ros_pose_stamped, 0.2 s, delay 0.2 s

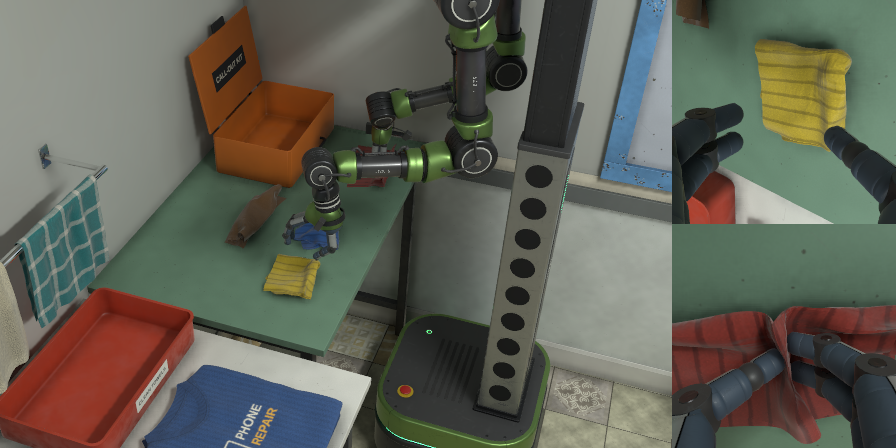R 357 -180 22, 2 1 -100, -16 99 1, 0, tips 0 -7 142, 12 9 144, -12 10 144. L 375 360 117, 46 0 -89, -89 -1 -46, 59, tips 0 38 145, 12 -37 147, -12 -38 147. Base. Camera -241 1843 1401, 27 -75 -60, -94 -35 1
right_pose: {position: {x: 0.3569, y: -0.1797, z: 0.0220}, orientation: {x: -0.081, y: 0.997, z: 0.005, w: 0.012}}
right_gripper: {position: 0.0000}
right_thumb: {thumb_x: 0.0000, thumb_y: -0.0075, thumb_z: 0.1416}
right_index: {index_x: 0.0115, index_y: 0.0094, index_z: 0.1444}
right_middle: {middle_x: -0.0115, middle_y: 0.0098, middle_z: 0.1444}
left_pose: {position: {x: 0.3747, y: 0.3597, z: 0.1167}, orientation: {x: -0.690, y: 0.685, z: -0.166, w: 0.165}}
left_gripper: {position: 0.0588}
left_thumb: {thumb_x: 0.0000, thumb_y: 0.0385, thumb_z: 0.1454}
left_index: {index_x: 0.0115, index_y: -0.0374, index_z: 0.1467}
left_middle: {middle_x: -0.0115, middle_y: -0.0375, middle_z: 0.1467}
base: {forward: 0.0000, left: 0.0000, turn_left: 0.000}

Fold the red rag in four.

right_pose: {position: {x: 0.3570, y: -0.1750, z: 0.0557}, orientation: {x: -0.076, y: 0.995, z: -0.004, w: 0.070}}
right_thumb: {thumb_x: 0.0000, thumb_y: 0.0037, thumb_z: 0.1360}
right_index: {index_x: 0.0115, index_y: -0.0010, index_z: 0.1402}
right_middle: {middle_x: -0.0115, middle_y: -0.0020, middle_z: 0.1394}
left_pose: {position: {x: 0.3745, y: 0.3596, z: 0.1171}, orientation: {x: -0.690, y: 0.685, z: -0.166, w: 0.165}}
left_gripper: {position: 0.0591}
left_thumb: {thumb_x: 0.0000, thumb_y: 0.0388, thumb_z: 0.1454}
left_index: {index_x: 0.0115, index_y: -0.0376, index_z: 0.1468}
left_middle: {middle_x: -0.0115, middle_y: -0.0381, middle_z: 0.1467}
base: {forward: 0.0000, left: -0.0001, turn_left: 0.000}
